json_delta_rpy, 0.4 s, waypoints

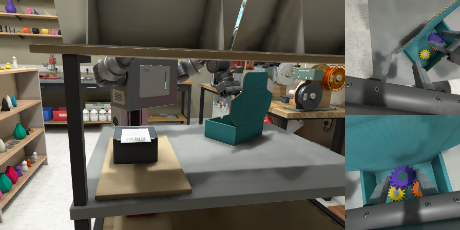R 653 -5 112, 57 -1 -82, -1 -100 0, 55. L 677 167 226, 32 -38 -87, -77 -63 -1, 45. Base. Camera 1087 -805 289, -69 69 -23, 70 71 3

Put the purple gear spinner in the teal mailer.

{"right": {"position": {"x": 8.4, "y": 1.2, "z": -59.5}, "grip": 0.45}, "left": {"position": {"x": 0.0, "y": -0.2, "z": 0.0}, "rotation": {"roll": 0.0, "pitch": 0.0, "yaw": 0.6}}, "base": {"forward": -0.1, "left": 0.0, "turn_left": 0.0}}
